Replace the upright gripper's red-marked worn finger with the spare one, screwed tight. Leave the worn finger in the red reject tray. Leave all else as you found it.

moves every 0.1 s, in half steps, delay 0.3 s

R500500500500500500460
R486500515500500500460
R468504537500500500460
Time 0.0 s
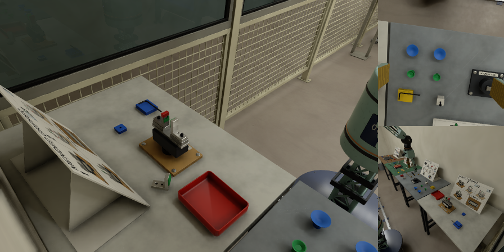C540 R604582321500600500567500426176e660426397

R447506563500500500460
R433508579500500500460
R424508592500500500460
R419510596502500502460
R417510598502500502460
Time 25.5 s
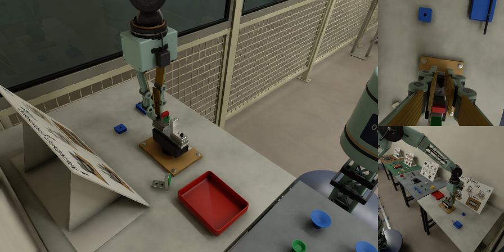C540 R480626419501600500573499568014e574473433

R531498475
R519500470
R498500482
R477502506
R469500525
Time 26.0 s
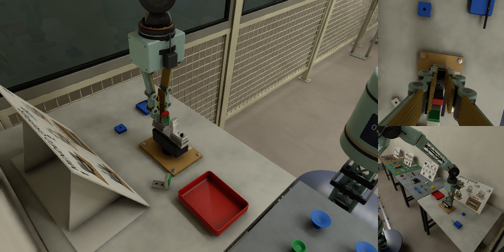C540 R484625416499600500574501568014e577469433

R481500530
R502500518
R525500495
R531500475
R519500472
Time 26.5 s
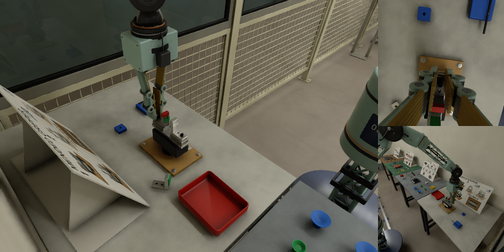C540 R480626419501600500574499568013e574473433

R498500482
R475500505
R469500525
R481500528
R504500519
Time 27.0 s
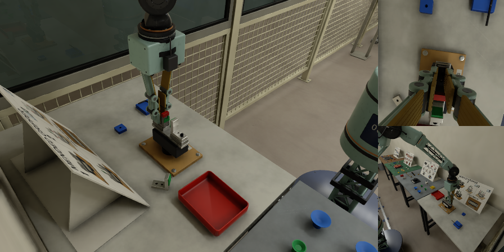C540 R483626415500600501574500568014e577470431

R525500495
R529498477
R515500473
R496500483
R475500505
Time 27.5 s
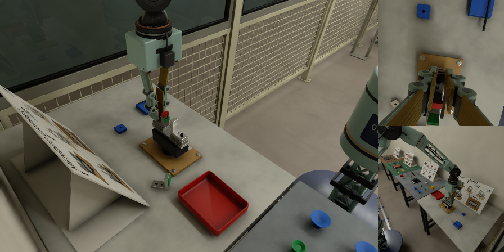C540 R483626417500600499574501568015e576471433

R469498525
R476500522
hold
hold
hold
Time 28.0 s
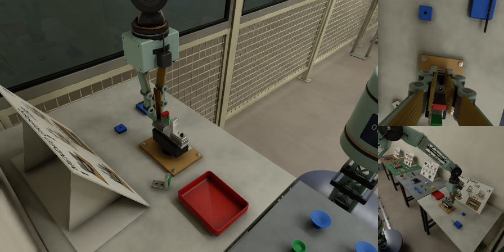C540 R480625418501600500574499568014e575472433

hold
hold
hold
hold
hold
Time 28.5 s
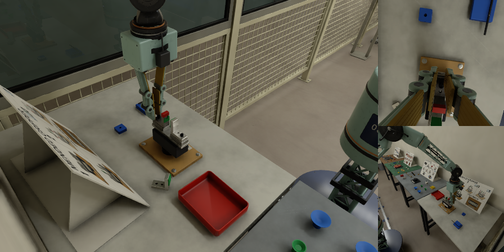C540 R479625419500600500573500568014e574473433

R506500505
R515500508
R527500493
R529500475
R517500474
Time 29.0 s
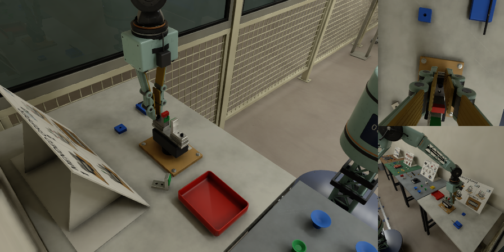C540 R480626419500600500573500568013e575472433

R494500483
R475500505
R471500525
R485500529
R506500517
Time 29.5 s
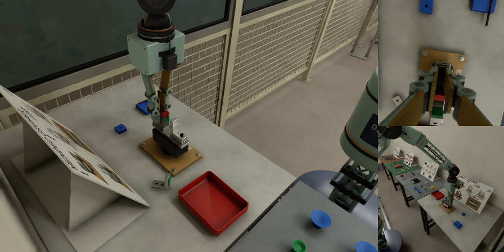C540 R483626415500600500574500568014e577470431

R525500495
R529500475
R517500474
R494498483
R475500505
